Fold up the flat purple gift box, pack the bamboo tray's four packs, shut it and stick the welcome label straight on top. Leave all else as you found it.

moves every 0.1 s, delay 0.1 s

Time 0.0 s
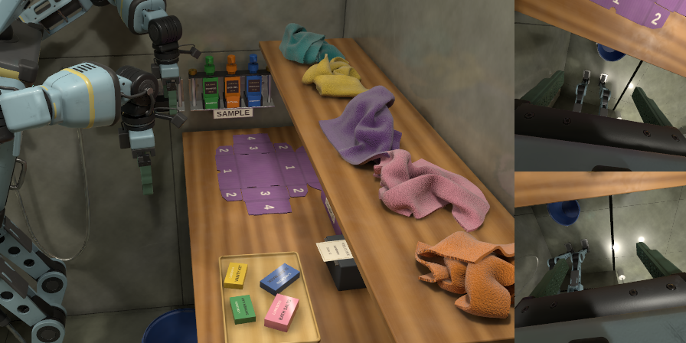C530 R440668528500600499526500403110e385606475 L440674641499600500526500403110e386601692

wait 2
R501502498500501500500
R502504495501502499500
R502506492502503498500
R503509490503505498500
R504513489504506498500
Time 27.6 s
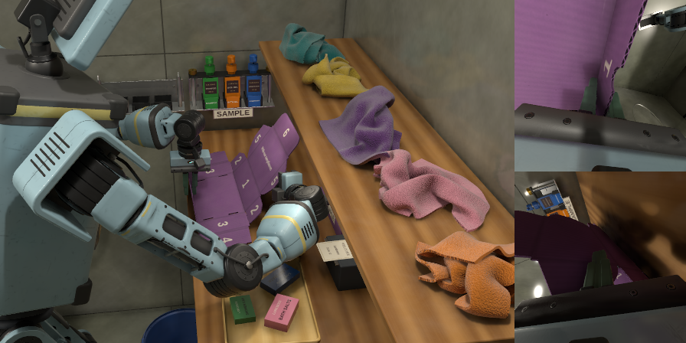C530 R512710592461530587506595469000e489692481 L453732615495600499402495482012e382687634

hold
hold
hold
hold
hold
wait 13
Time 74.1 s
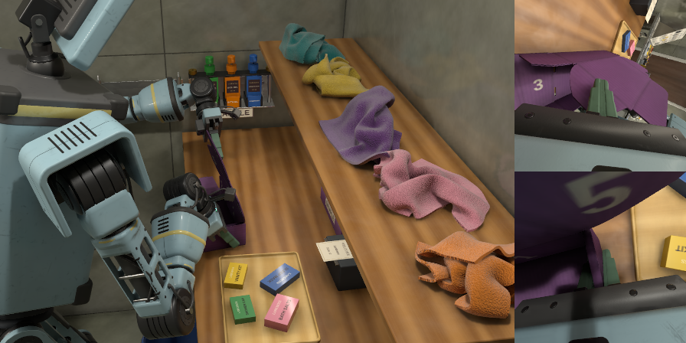C530 R488730555556581516526501403010e456715475 L476699607524557422513418444000e388679637

hold
R505503498499503497510
R505502498
hold
R503503498499502497500
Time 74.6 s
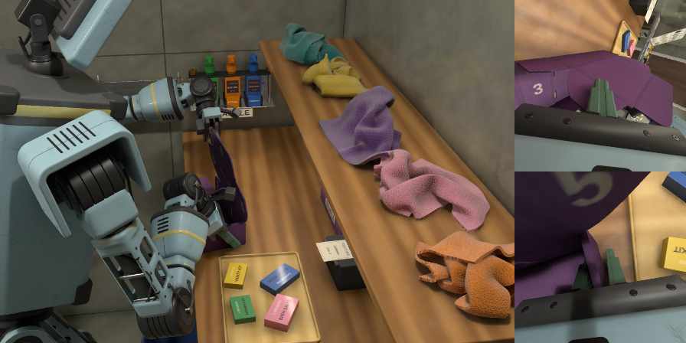C530 R488729555557581515525501403020e456714475 L476699607524557422513418444000e388679637

hold
hold
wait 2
R503512496495502497500
R504520494491502496500e503499501
R503521494492502497500
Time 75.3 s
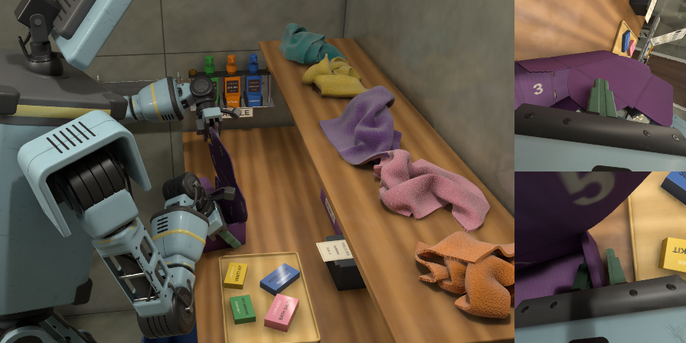C530 R489729554558580514525498403022e456714475 L476699607524557422513418444000e388679637

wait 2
R504519495
hold
R504521495
R504522495
R504523495
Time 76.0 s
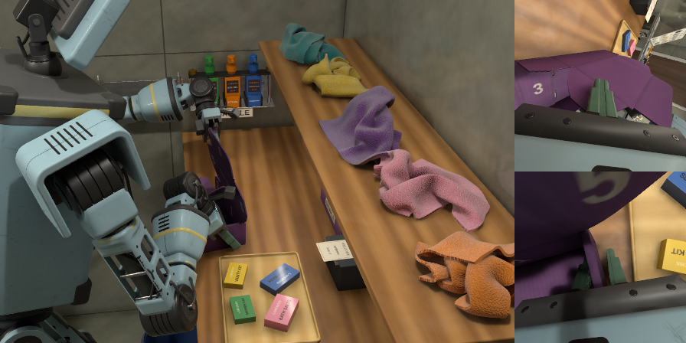C530 R488730554557581512527495404021e457714476 L475699607524557422513418444000e388679637

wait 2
R503512497501504497500 L517501509500498499500
R503502499505504498500 L531503517499496497500
R503500499504503497500 L531507521499495496500
R503500499502503496480 L524515523500495496500
L515525524500495497500
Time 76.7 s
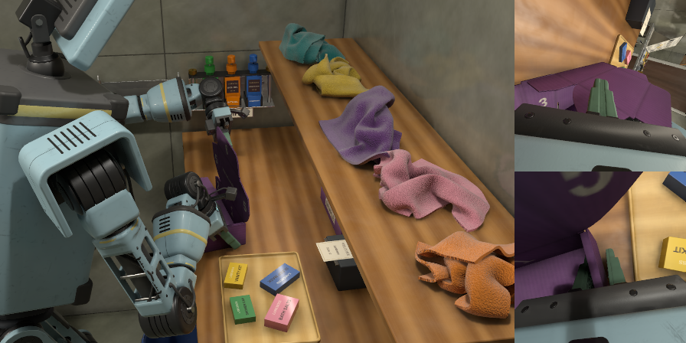C530 R488730554556582515525500403020e456714475 L485701613529556422513417446000e396676634

L508532522500495497500
R503504499 L505536512499495497500
R503505499 L505537501499495497500
R503506499 L509533489500495497500
L511527484500496497500
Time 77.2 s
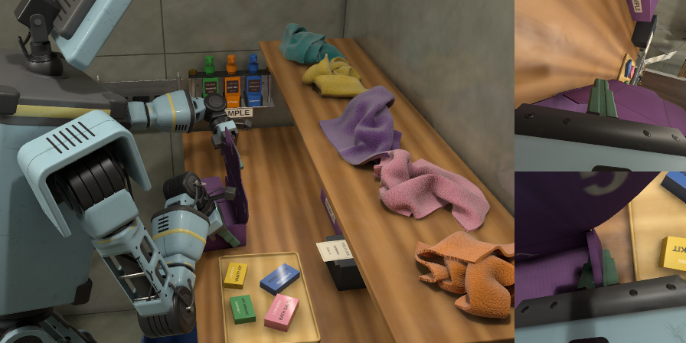C530 R488729554557581514524500403009e456714475 L490717621539552425512416448000e400677629

L508515488500498498500
hold
L501501500
hold
L499502501500499500500
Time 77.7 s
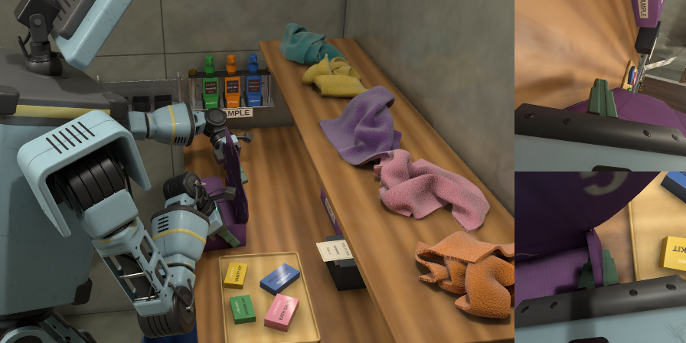C530 R488729554557581514524500403009e456714476 L493724616544551426512415448000e401681626

L492503503502497500500e479509510
L483504505505495500500
L477503505507494499500
L477501502508494497500
L476501498509493496500
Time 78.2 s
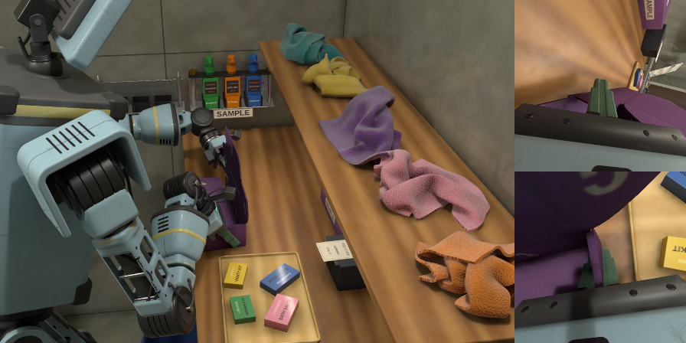C530 R488729554557581514524500403009e456714476 L485725618550557434515420442000e388687631

L476501493510493497500
L478501489512494498500
L483500486513495498500
L488500482514497500500
L492500478513499501500
